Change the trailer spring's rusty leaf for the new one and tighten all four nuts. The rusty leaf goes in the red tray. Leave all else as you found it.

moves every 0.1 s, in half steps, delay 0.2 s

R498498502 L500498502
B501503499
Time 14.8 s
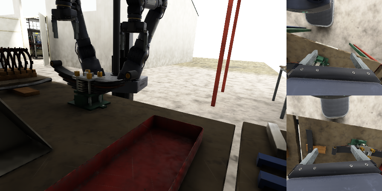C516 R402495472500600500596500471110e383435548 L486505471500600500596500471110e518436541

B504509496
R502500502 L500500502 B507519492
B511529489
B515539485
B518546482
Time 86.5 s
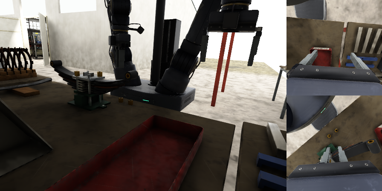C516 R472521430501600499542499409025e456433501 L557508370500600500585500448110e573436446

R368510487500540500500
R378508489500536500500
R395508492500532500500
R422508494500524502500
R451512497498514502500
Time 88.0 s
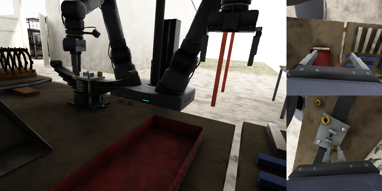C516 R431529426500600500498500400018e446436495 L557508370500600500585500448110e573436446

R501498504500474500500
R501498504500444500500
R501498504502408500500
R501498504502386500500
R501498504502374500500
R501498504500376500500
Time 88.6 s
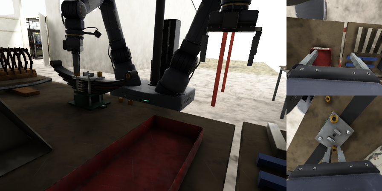C516 R431529426500600500532500405018e444436496 L557508370500600500585500448110e573436446

R501498504500374500500
R501498504502372500500
R501498504502374500500
R501498504500372500500
R501498504500374500500
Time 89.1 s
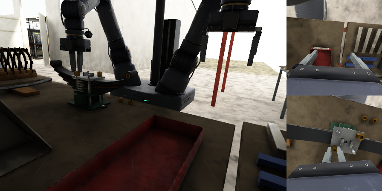C516 R431529426500600500599500486018e438438497 L556508370500600500585500448110e573436446

R501498504500372500500
R501498504500374500500
R501498504500374500500
R503498504500372500500
R503498504500372500500
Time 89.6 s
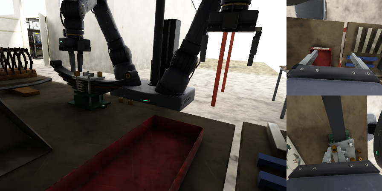C516 R431528426500600500556500583018e432440498 L557508370500600500585500448110e573436446

R503498504500374500500
R503498504500378500500
R503498504500396500500
R501498504500424500510
R501498506500458500509
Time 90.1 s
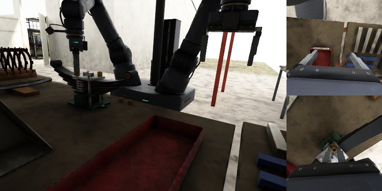C516 R431528426500600499450500586018e427442499 L556508370500600500585500448110e573436446

R501496506
hold
R501496504500500500500
hold
hold
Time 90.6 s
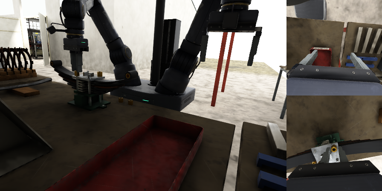C516 R431528426500600499423500564027e425442500 L557508370500600500585500448110e573436446

hold
hold
R502500498500526500500
R501500496500556500500
R502498498500586500500
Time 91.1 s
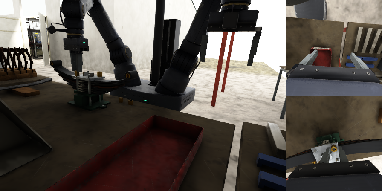C516 R431528426500600500423500564027e425443500 L557508370500600500585500448110e573436446

R500498502500606500500
R500498502500620500500
R500500502500624500500e528490495
R500498502500624500500
R500498502500622500500
